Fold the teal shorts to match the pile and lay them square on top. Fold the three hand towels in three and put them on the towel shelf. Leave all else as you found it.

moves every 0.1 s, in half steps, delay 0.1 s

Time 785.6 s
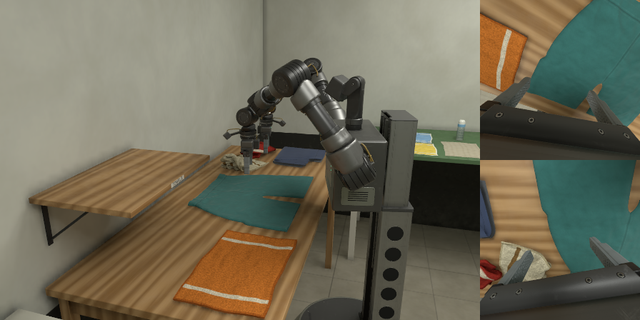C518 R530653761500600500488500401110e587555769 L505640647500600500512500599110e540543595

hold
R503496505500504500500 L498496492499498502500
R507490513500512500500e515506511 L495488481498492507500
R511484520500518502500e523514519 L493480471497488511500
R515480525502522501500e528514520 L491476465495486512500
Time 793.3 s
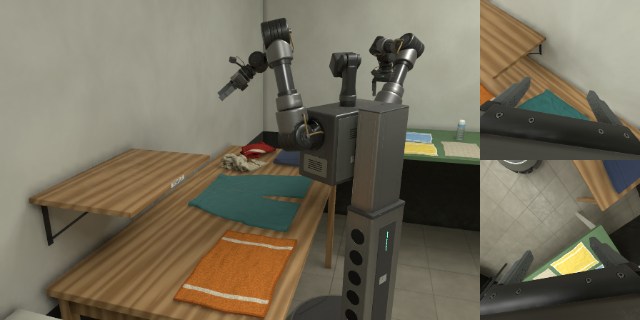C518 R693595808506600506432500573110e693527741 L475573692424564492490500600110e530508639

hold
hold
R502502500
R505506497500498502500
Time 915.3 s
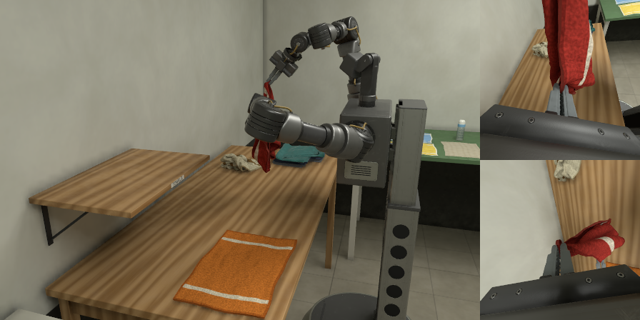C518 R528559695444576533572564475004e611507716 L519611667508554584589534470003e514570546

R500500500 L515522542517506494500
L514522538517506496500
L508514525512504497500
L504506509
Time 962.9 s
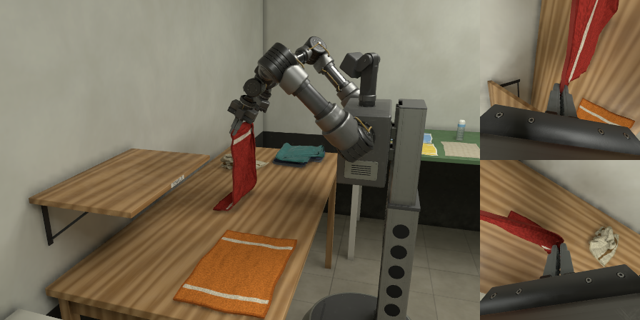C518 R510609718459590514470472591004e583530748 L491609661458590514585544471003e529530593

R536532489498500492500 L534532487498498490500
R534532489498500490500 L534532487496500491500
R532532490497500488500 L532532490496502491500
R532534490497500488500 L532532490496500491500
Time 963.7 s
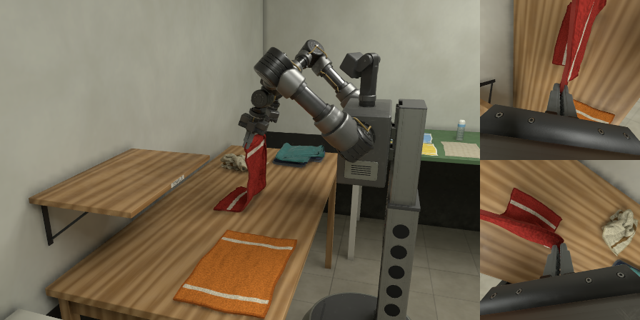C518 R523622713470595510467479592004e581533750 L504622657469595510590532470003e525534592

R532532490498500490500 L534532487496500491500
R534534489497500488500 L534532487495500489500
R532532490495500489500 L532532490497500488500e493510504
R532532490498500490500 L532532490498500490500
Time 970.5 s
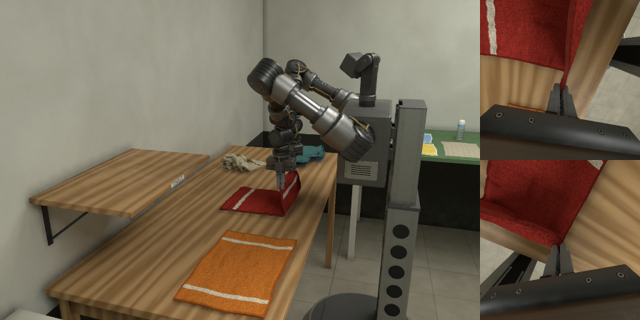C518 R556661700501600499463501593004e563556750 L537660644502600499595498468003e519544607

R474524513496500483500 L470524512496500483500e456560472
R472524513495500481500 L470524512494500483500e460560479
R476522512496500483500 L474522513494500483500e468550487
R478520512496500483500 L476520512494500483500e474548494
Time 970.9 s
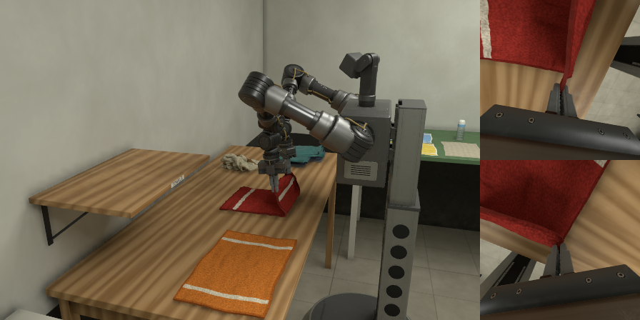C518 R550665702514599496464509593004e561562753 L531665646514599495594485468003e511556602

R478520512494500483500 L474520513496500483500e477550498
R476520510494502483500 L474522513496500483500e480546501
R480524509494502485500 L476526510494500485500
R484526508496500484500 L479526507494500485500
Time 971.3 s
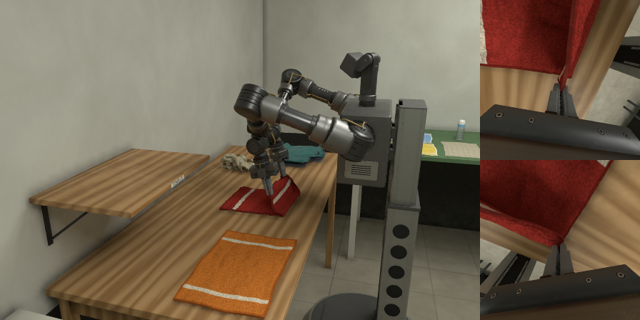C518 R546670704526596492466517592004e559568753 L526670649526596492591473469003e507565603

R485526508496500484500 L483526506495500487500e489540513
R485526508494500485500 L484526508495500487500e486548512
R485528506494500485500 L484528508494500485500
R485528508494500485500 L482528509496500484500
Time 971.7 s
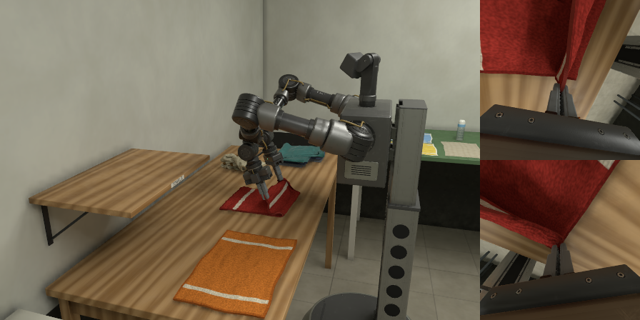C518 R543675706536592488468524592004e555574751 L522675650536593488588462470003e504573606

R485528508494500485500 L481528507496500484500
R485526508495500487500 L483526506495500487500e496540524
R487524505498500490500e486536485 L487524505496500491500e497540521
R491524504499500494500e490534492 L489524505499500494500e497532513
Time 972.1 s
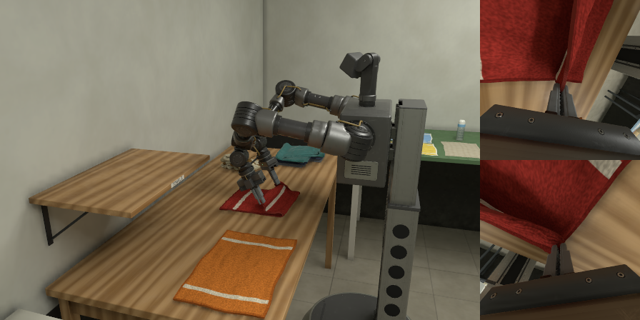C518 R540681707545588485471530591004e552581747 L519681652545588486584453472003e504581611

R495522503e492528494 L491522504499500496500e502524514
R495520503500500498500 L492522502e502520514
R493520504499500496500 L492522502498500499500e502526516
R493520504499500496510 L492520502500500498507e501526510
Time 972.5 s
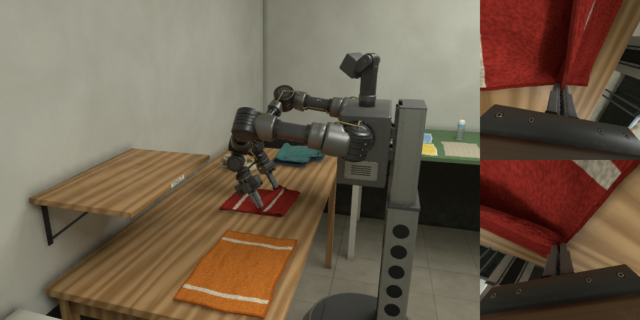C518 R538685708547587485472531591004e551586746 L517685652547587485583451472003e504586614

R494512501500500498506 L493510504500500498500
R496502501500500500516 L496502501500500498513
R498496500 L499496502
R499496502500500500514 L499494502500500500510
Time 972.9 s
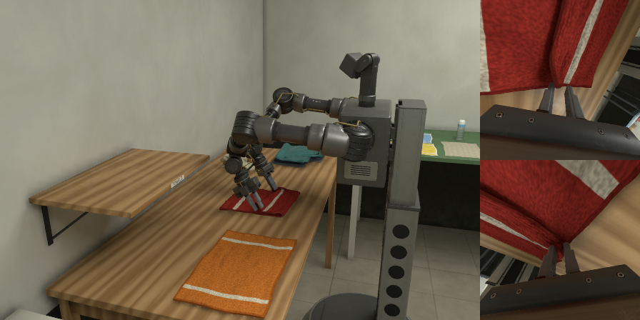C518 R537686708547587484472532590020e550587745 L516687653548586484582450473020e504588615

R498496500 L496494501
R496494501 L496494501
R488486503500500502500 L490488502500500502500
R481478507500500502503 L483478506501500504503
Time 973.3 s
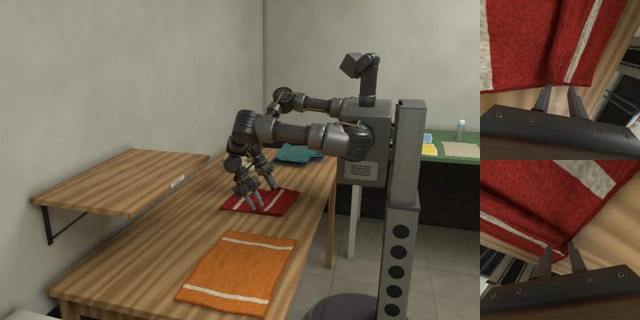C518 R536685709547587485472532591030e550586744 L515685653547587484582450472030e504587616

R477474508501500504500 L477474508
R477474508 L475474508501500504500
R477474506501500504500 L477474508
R479474505e499496496 L479474507501500504500
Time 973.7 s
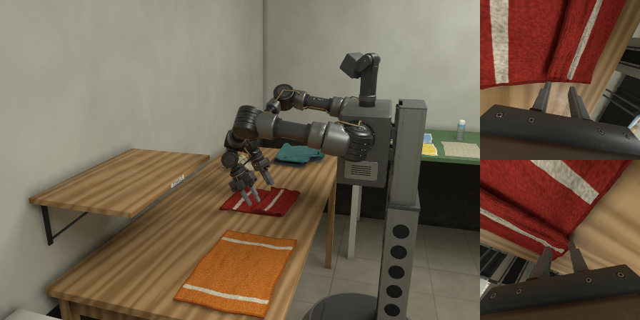C518 R531680710545588485471531591033e550582743 L510680655545588485583452472033e505583617

R488484503 L486484503
R497494503500500500503
hold
L500500500
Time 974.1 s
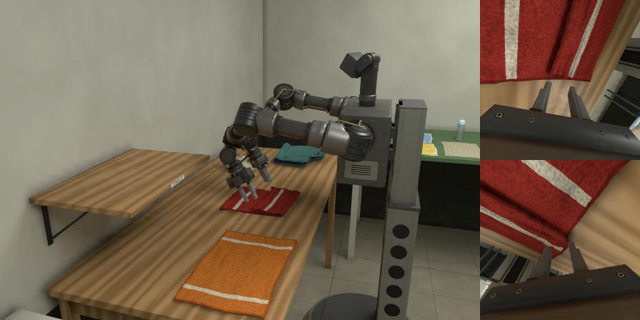C518 R530678711545588485471530591036e550582743 L508678655544588485584453472033e505581617

hold
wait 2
R484502504498488509500 L485502506503500505503
R469504510496476516500 L470502512505500511500
R460504512493472520500 L463504516505500513500
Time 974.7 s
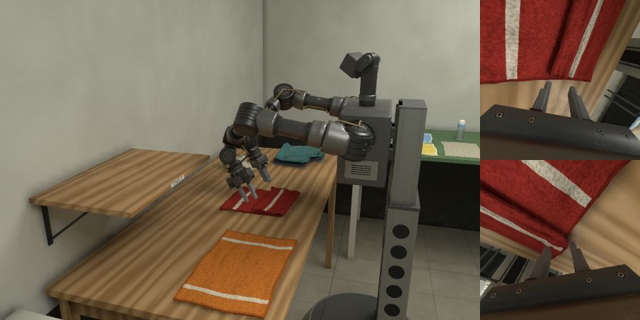C518 R527678712541590487462530588036e550581741 L505678657541590487586457471036e506581618

R462502512493472520500 L465504515503500514500e499512502
R462502514493472520500e501502506 L463504516504500516500e498512500
R460502514493470520500e502510508 L463502516504500516500e499504502
R460504512493472520500 L462502514506500515500e504494507
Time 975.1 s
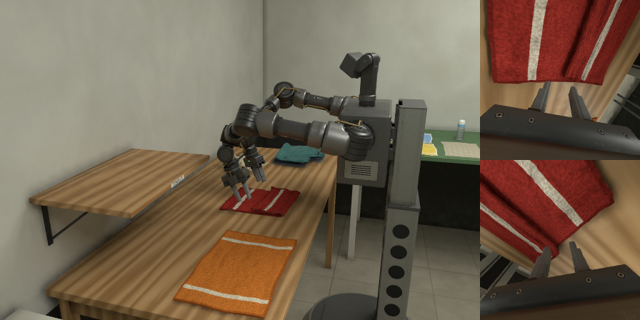C518 R520679714532594489444528578036e550581742 L499679659533594489589465470036e506583619

R462504512495472520503 L463504516506500515503e504494507
R464504511495472520500 L465502515504500516500e501500504
R461502510493470520500e502500510 L465502515504500516500e501502506
R459502510493472520500e503506514 L465504515506500515500
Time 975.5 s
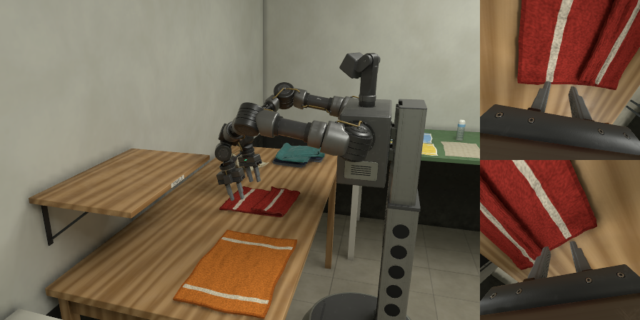C518 R512679716521597491426522563039e550580743 L491679662523597492592476469039e506582620

R462502512493472520500e504510516 L463504516506500515500
R461502510493472520500 L463502516506500515500
R463502509493472520500 L463500516504500516500e498514500
R461502510493472520500 L463500516504500516500e499514502
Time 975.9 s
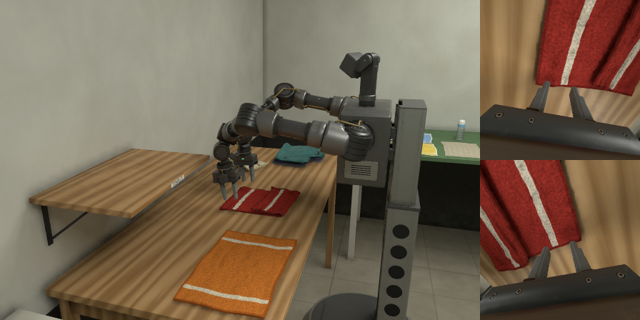C518 R504680718509599488412513546039e551582746 L484680666513599496594487468039e506583621

R465502509494474518500e504514517 L466502513503500514500
R477502506497482513500 L477502508
R492500502
R498498500 L500500500
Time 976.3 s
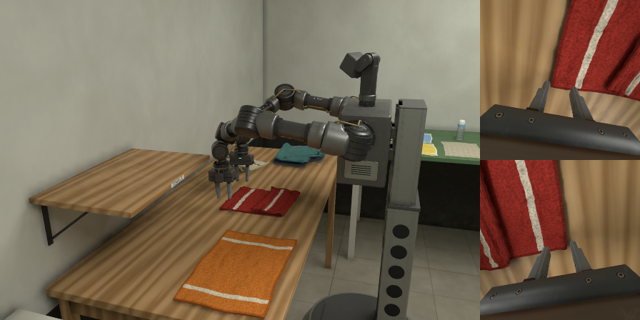C518 R498680720500599486405505531039e552583749 L478680668506600498595494468039e506585622

hold
hold
hold
R506516499498500499500 L502518500
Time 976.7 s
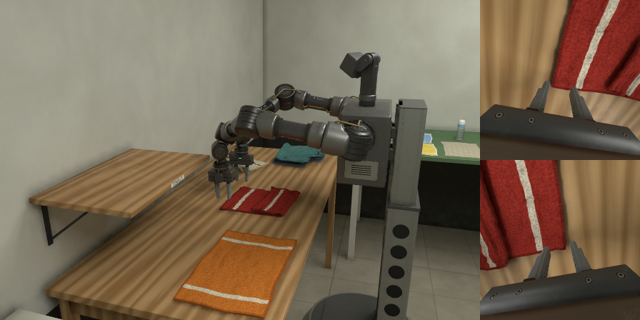C518 R498680720500599486405504531039e552583748 L478680668506600498595494468039e506585622

R509534496 L505534497502500501500
R511544495500502498500 L505546495
R507542496 L503542495
R505528497 L501530498
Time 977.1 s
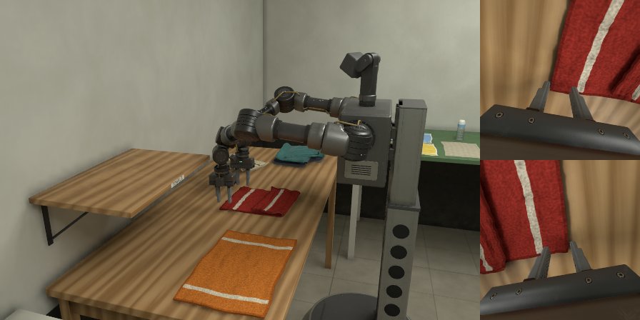C518 R499687719501599485405506532039e551588749 L479687667505600499595495468039e505590620

R504518499498500500500 L502518500
R502510500 L502512501
R500512500 L502510500
R500512500 L500510500
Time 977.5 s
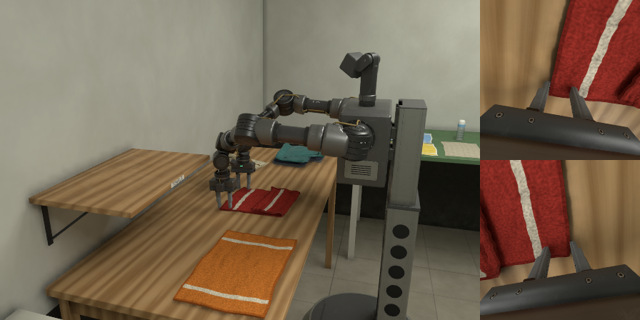C518 R500691719501599484405506532039e551591749 L479691667505600499595495468039e505592621

R500510500500500500494 L500510500500500500493
R502506500 L502508500
R504506499500500500491 L504508499500502500490
R505506497 L506508499500502498490
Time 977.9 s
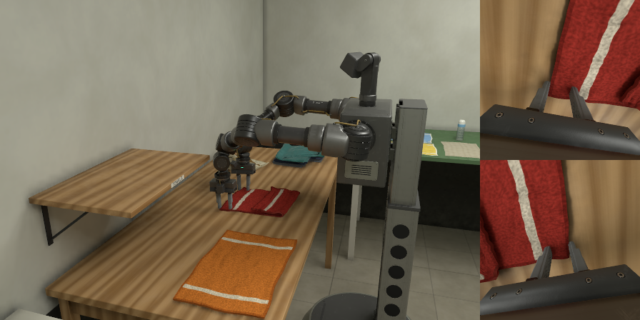C518 R500692719501599484405506532027e551592749 L479692667504600499595496468040e505593621

R505506497500500500494 L508508498500500498490
R508506498 L510508498
R508506498500500498493 L509508496
R508506498 L507508496500500498490
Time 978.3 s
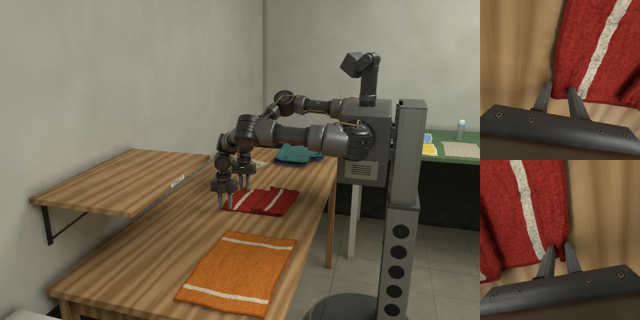C518 R501692718500599484405505532014e552591750 L480692667504600499595496468030e505593620

R506506499502500500495 L507508496500500498490
R508506498 L509508496500500498490
R508506498 L509508496498500499490
R508508498 L507508496498500499490
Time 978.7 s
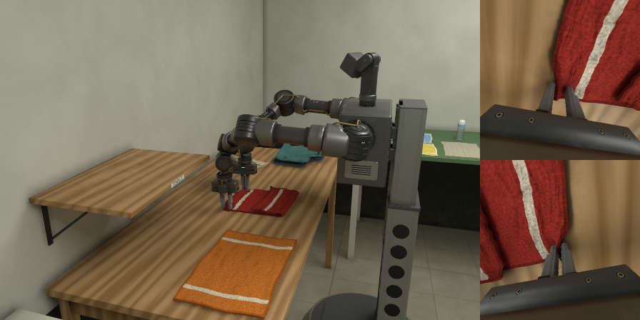C518 R503692718500599485405505532007e552591751 L482692666504600499595496468020e505592619

R508508498 L507508496500500498490
L505508497500500500494
L503508497500500498495
hold
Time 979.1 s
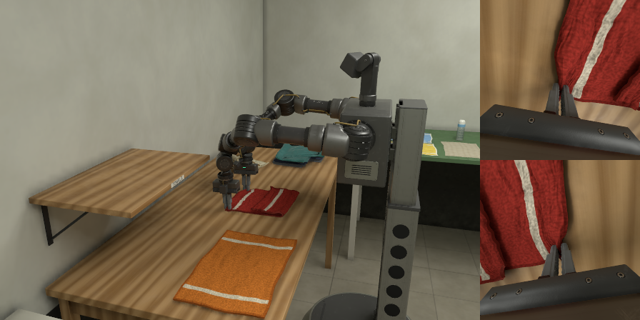C518 R503692718500599485406505532007e552591751 L482692666504600499595496468005e504592618

R504504499 L502506500
R506492499499500496500 L504494499
R506478499 L504478499500500498490
R506468499 L503466497500500498500
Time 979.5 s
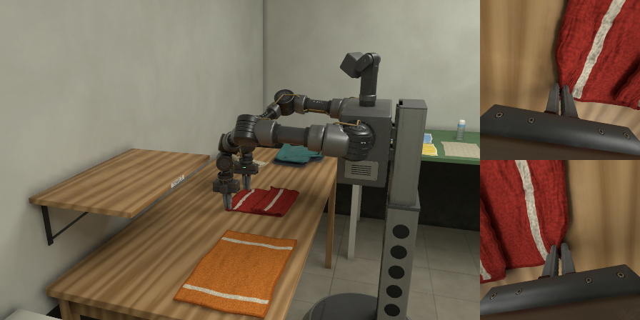C518 R504690718502599485406507532007e552589751 L483690666506600499595494468005e504591618

R507460496498500499495 L505458497
R513456495497500497500 L513454495499500496500e503462495
R517452496499500494500 L517450494497500495500
R523450494 L523452492
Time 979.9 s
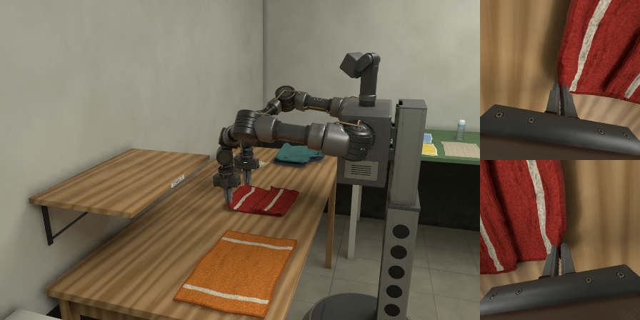C518 R506682717503599484406508532004e554583753 L484682665507600498594493468004e505584616

R529454491499500496500 L529454491499500496500
R536456487499500496500 L534456487499500496500
R540460486499500494500 L540460486499500494500
R542466485499500494500 L544466485499502494500
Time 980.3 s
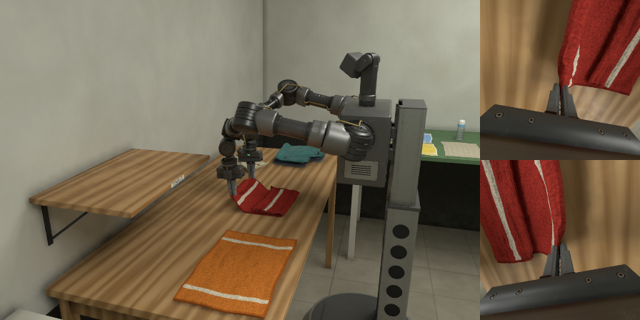C518 R512673715506598483406511532004e557577756 L490673663510600497594490468004e505577612

R546470486497500495500 L546472484499502494500
R549478483497500495500 L547478484499500494500
R551482483499500494500 L551482483499500494500
R551488483499500494500 L553488482499500494500
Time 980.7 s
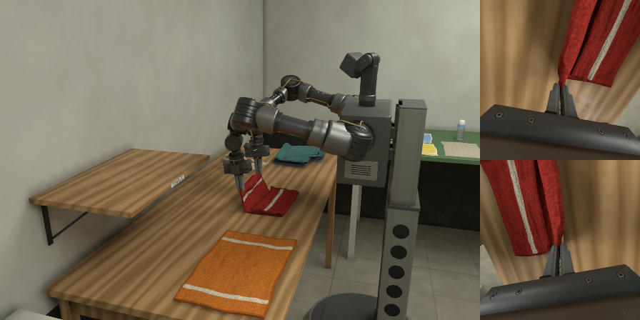C518 R521668712509598482406515532004e561573760 L500668660513599496594487468004e504574606

R551492481 L553494480497500495500e499490482
R553500482499500494500 L553500482497500495500e498496486
R551504483499500494500 L551504483499500494500e498500486
R549512483499500494500 L549512483499500494500
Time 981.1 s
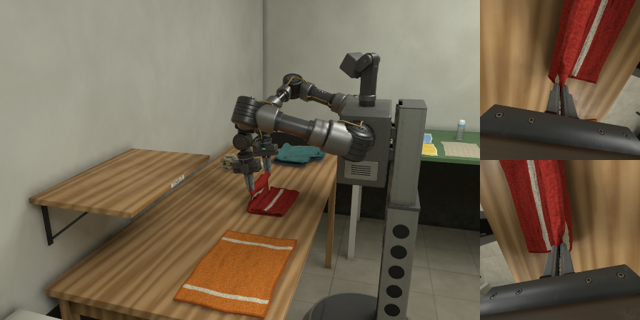C518 R533667708512597481407518532004e563573763 L512667656516599495593483468004e504573603

R547516484499500494500 L547518484499500494500
R544522485497500495500 L544522485499500494500
R540526486497500495500 L540526488499500494500
R536530487e496516501 L536530489499500494500
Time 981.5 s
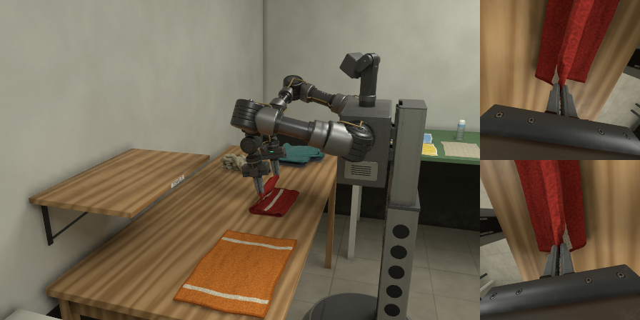C518 R541670705515597480407521532004e563576765 L520670653519598494593480469004e503576601

R532534488499500494500e494518500 L532534490
R527538491e492530500 L526538489499500496500
R521540493499500494500e492534502 L521540493499500494500
R516542496 L514542497499500494500
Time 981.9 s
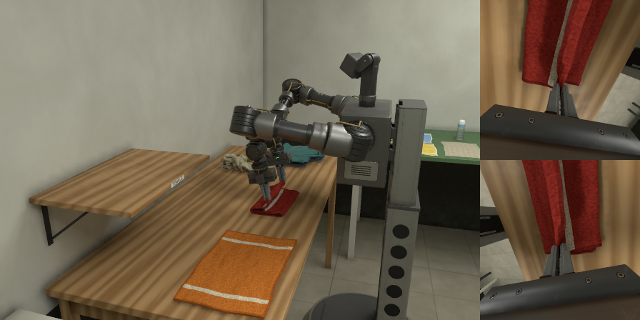C518 R547677703518596479408524531004e562582765 L526678651522597493592477469004e502582602

R510540498499500496500 L508542498
R504526499499500496500 L503526497500500498500
L501510498
hold
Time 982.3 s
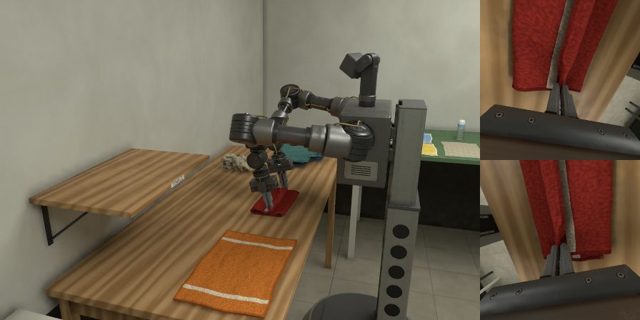C518 R549684702521595478409527531004e560586765 L527684650524597493592475469004e501587602

hold
hold
hold
R506500499500500500511 L504500499498500499511
R512500497500500502526 L510498498498500499526
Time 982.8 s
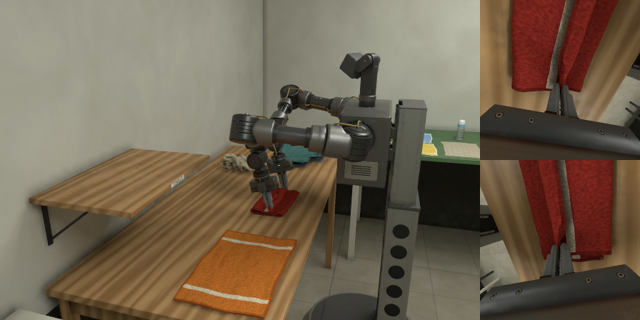C518 R549684702520595478409527531004e561586765 L528684650524597493592475469004e501587603

R514500497 L514498498
R512500497 L514498497
R507500496 L508500498
R505500497500498500500 L505500497
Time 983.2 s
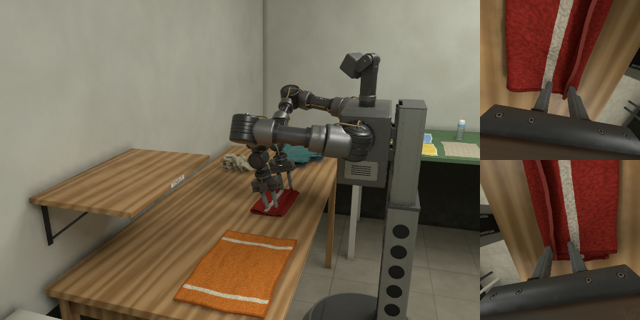C518 R552684702520596478409526531030e561586765 L530684650525597492591474469030e501587603

R511502495 L512500497
R521502495 L521500493
R527500493 L525500492
R527500491 L527500491
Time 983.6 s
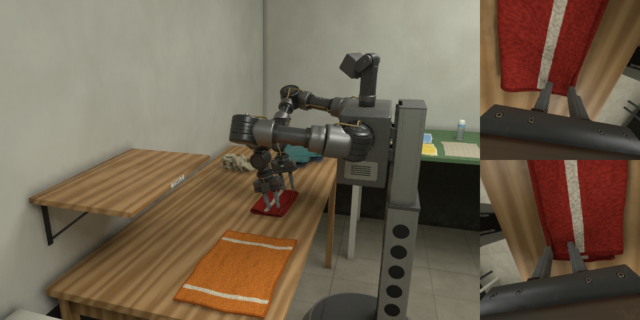C518 R555684700520596479408526530030e561587765 L534684649525597492591474469030e501588602

R525502492 L525502492
R525502492 L525502492
R525500492 L525500492
R525498492 L525498492e501492504
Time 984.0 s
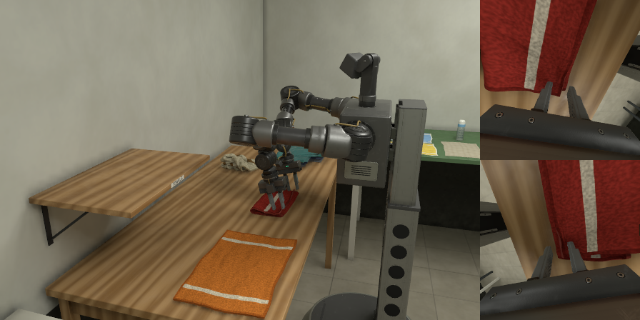C518 R559684699520596479408526530030e561588766 L538685647525597492591474469030e501589602

R515484494 L515484494e502480501
R504468499 L502468500e503472497
R496458501 L496458501
R496456501 L496458501
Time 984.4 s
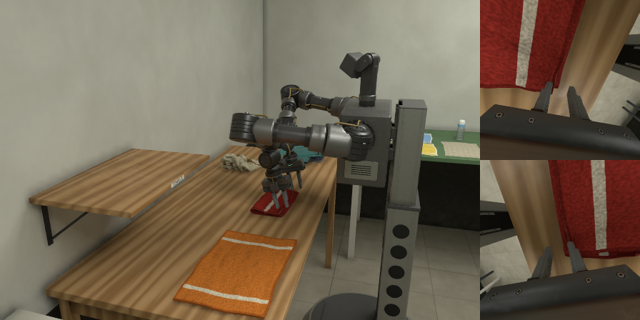C518 R562680698520596479408526530030e562584766 L540680646525597492591474469030e501584602

R496458501 L496458501
R495458505500502500500 L496458501498500500503
R497460521505512503500e522458513 L494458500501500506500
R498462542512522505504 L489462497502500510504
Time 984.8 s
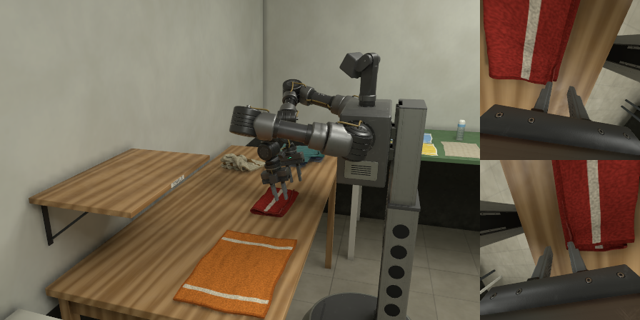C518 R561672699519596479409525531030e565576768 L539672647524597491592474469031e503577600

R501462553515528509500 L486462495505500513500
R499462554515528509506 L486462493503500514500
R499464554515528509500 L486464493503500514500
R497464554516528506500 L486464493503500514504
